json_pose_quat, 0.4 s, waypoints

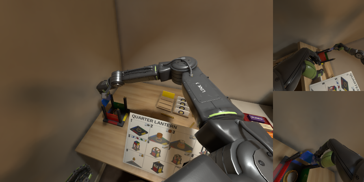R 621 -73 210, 22 -3 -97, 75 65 15, 0, tips 15 37 124, 23 50 126, 6 53 125, -10 43 56, -22 42 51. L 273 100 151, 42 -90 8, -88 -39 26, 26, tips 15 -27 124, 21 -67 125, 4 -67 126, -12 -68 122, -27 -70 109. Base. Camera 96 -38 679, 67 -34 -66, -45 -89 0
{"right": {"position": [0.621, -0.073, 0.210], "rotation": [0.109, 0.419, 0.901, 0.031], "gripper": 0.000, "thumb": [0.015, 0.037, 0.124], "index": [0.023, 0.050, 0.126], "middle": [0.006, 0.053, 0.125], "ring": [-0.010, 0.043, 0.056], "little": [-0.022, 0.042, 0.051]}, "left": {"position": [0.273, 0.100, 0.151], "rotation": [0.474, 0.614, -0.286, 0.563], "gripper": 0.026, "thumb": [0.015, -0.027, 0.124], "index": [0.021, -0.067, 0.125], "middle": [0.004, -0.067, 0.126], "ring": [-0.012, -0.068, 0.122], "little": [-0.027, -0.070, 0.109]}, "base": [0.000, 0.000, 0.000]}

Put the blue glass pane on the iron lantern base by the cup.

{"right": {"position": [0.621, -0.073, 0.142], "thumb": [0.018, 0.054, 0.118], "index": [0.022, 0.046, 0.124], "middle": [0.005, 0.047, 0.122], "little": [-0.022, 0.042, 0.050]}, "left": {"gripper": 0.025, "index": [0.021, -0.067, 0.126], "ring": [-0.012, -0.067, 0.122]}}
